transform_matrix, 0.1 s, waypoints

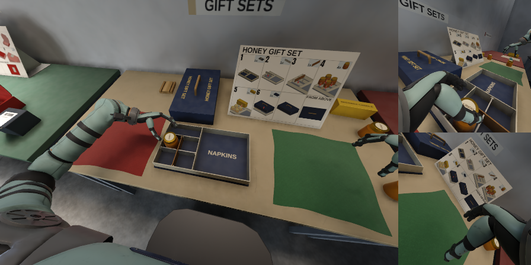R 421 -401 145, 0 1 -100, 96 26 1, 77, tips 12 -6 105, 18 84 105, 3 84 105. L 420 220 103, -40 -71 -58, -86 50 -1, 63, tips 13 -1 105, 18 -77 106, 4 -77 105. Base. Camera 163 18 510, 56 16 -82, 22 -97 -4
right matrix: -0.264 0.964 0.005 0.421 0.964 0.264 0.008 -0.401 0.006 0.007 -1.000 0.145; gripper: 0.077; thumb: 0.012 -0.006 0.105; index: 0.018 0.084 0.105; middle: 0.003 0.084 0.105
left matrix: -0.303 -0.865 -0.401 0.420 -0.499 0.502 -0.706 0.220 0.812 -0.014 -0.584 0.103; gripper: 0.063; thumb: 0.013 -0.001 0.105; index: 0.018 -0.077 0.106; middle: 0.004 -0.077 0.105
base: 0.000 0.000 0.000

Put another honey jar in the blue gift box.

right matrix: -0.262 0.965 0.001 0.408 0.965 0.262 0.000 -0.499 0.000 0.001 -1.000 0.146; index: 0.017 0.083 0.105
left matrix: -0.303 -0.864 -0.401 0.420 -0.498 0.503 -0.707 0.220 0.813 -0.015 -0.583 0.104; index: 0.018 -0.078 0.106
base: 0.000 0.000 0.001
